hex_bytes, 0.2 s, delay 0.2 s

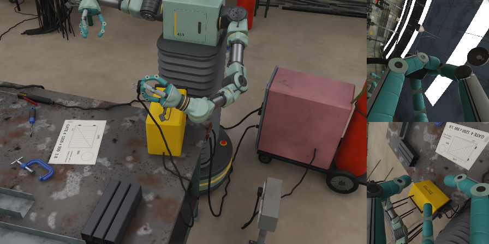R -400 790 1484, 3 73 -68, 19 67 72, 62, tips 0 -39 147, 34 19 146, -34 19 147. L -142 790 1113, -87 -49 6, 18 -42 -89, 19, tips 0 6 139, 11 17 133, -2 -27 140. Camera 2003, 0 66 75, 100 -1 0

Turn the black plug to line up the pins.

80080080080080080090280080080080080080080080080086D63C9769B0908A21C91800800800800800800800800800
